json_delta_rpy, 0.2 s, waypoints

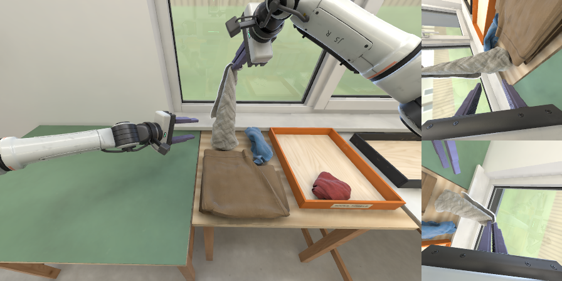R 715 -86 387, 75 19 -64, 62 16 77, 4. L 644 73 166, 69 -60 -42, -33 25 -91, 59. Base. Head 0 41. Camera 154 0 532, 75 0 -66, 0 -100 0

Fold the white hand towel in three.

{"right": {"position": {"x": 0.1, "y": -0.3, "z": 0.1}, "rotation": {"roll": 0.1, "pitch": -0.1, "yaw": -0.1}, "grip": 0.00}, "left": {"position": {"x": -0.1, "y": 0.0, "z": 4.0}, "rotation": {"roll": -2.0, "pitch": 1.5, "yaw": 1.5}}}
